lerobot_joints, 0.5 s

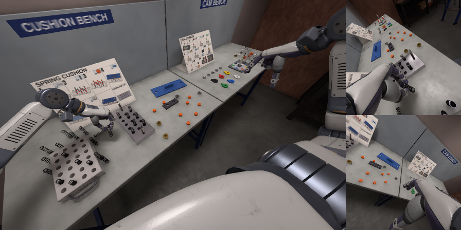R joints -13 69 64 116 83 -106 7, 352 -516 337, 0 0 -100, 100 0 0, 96, tips 15 -12 123, 23 106 124, 6 106 125, -10 41 66, -21 39 60. L joints 64 39 -61 91 91 -78 -27, 540 125 125, -15 8 -99, -25 96 11, 8, tips 15 -36 124, 24 -60 126, 6 -58 125, -10 -43 56, -22 -42 51. Torso joints 719. Base. Camera 120 -32 587, 59 -27 -76, -41 -91 0
{"right_j1.pos": -13.4, "right_j2.pos": 69.5, "right_j3.pos": 64.3, "right_j4.pos": 115.7, "right_j5.pos": 83.2, "right_j6.pos": -106.3, "right_j7.pos": 7.2, "right_grip.pos": 100, "right_thumb_x.pos": 15.1, "right_thumb_y.pos": -12.3, "right_thumb_z.pos": 123.0, "right_index_x.pos": 23.2, "right_index_y.pos": 105.5, "right_index_z.pos": 124.3, "right_middle_x.pos": 5.9, "right_middle_y.pos": 106.3, "right_middle_z.pos": 125.3, "right_ring_x.pos": -10.4, "right_ring_y.pos": 40.6, "right_ring_z.pos": 66.5, "right_little_x.pos": -21.1, "right_little_y.pos": 38.5, "right_little_z.pos": 59.9, "left_j1.pos": 64.3, "left_j2.pos": 38.9, "left_j3.pos": -61.1, "left_j4.pos": 91.3, "left_j5.pos": 90.5, "left_j6.pos": -78.1, "left_j7.pos": -27.3, "left_grip.pos": 8, "left_thumb_x.pos": 14.9, "left_thumb_y.pos": -36.3, "left_thumb_z.pos": 124.3, "left_index_x.pos": 23.6, "left_index_y.pos": -60.1, "left_index_z.pos": 125.7, "left_middle_x.pos": 5.8, "left_middle_y.pos": -58.1, "left_middle_z.pos": 124.7, "left_ring_x.pos": -10.5, "left_ring_y.pos": -43.2, "left_ring_z.pos": 55.6, "left_little_x.pos": -21.9, "left_little_y.pos": -41.6, "left_little_z.pos": 50.7, "t1.pos": 718.9, "forward.pos": 0.0, "left.pos": 0.0, "turn_left.pos": 0.0}

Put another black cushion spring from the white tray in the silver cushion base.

{"right_j1.pos": -13.4, "right_j2.pos": 69.4, "right_j3.pos": 64.4, "right_j4.pos": 115.9, "right_j5.pos": 83.3, "right_j6.pos": -106.4, "right_j7.pos": 7.4, "right_grip.pos": 100, "right_thumb_x.pos": 14.9, "right_thumb_y.pos": -12.0, "right_thumb_z.pos": 123.1, "right_index_x.pos": 23.1, "right_index_y.pos": 105.7, "right_index_z.pos": 124.2, "right_middle_x.pos": 6.0, "right_middle_y.pos": 106.3, "right_middle_z.pos": 125.3, "right_ring_x.pos": -10.5, "right_ring_y.pos": 40.9, "right_ring_z.pos": 66.7, "right_little_x.pos": -20.7, "right_little_y.pos": 38.5, "right_little_z.pos": 59.7, "left_j1.pos": 68.5, "left_j2.pos": 21.5, "left_j3.pos": -64.2, "left_j4.pos": 68.7, "left_j5.pos": 87.3, "left_j6.pos": -78.9, "left_j7.pos": -31.7, "left_grip.pos": 0, "left_thumb_x.pos": 16.0, "left_thumb_y.pos": -49.5, "left_thumb_z.pos": 120.0, "left_index_x.pos": 22.1, "left_index_y.pos": -51.9, "left_index_z.pos": 122.8, "left_middle_x.pos": 5.5, "left_middle_y.pos": -52.8, "left_middle_z.pos": 122.1, "left_ring_x.pos": -10.2, "left_ring_y.pos": -42.9, "left_ring_z.pos": 55.6, "left_little_x.pos": -21.4, "left_little_y.pos": -41.6, "left_little_z.pos": 50.7, "t1.pos": 718.9, "forward.pos": 0.0, "left.pos": 0.1, "turn_left.pos": 0.0}
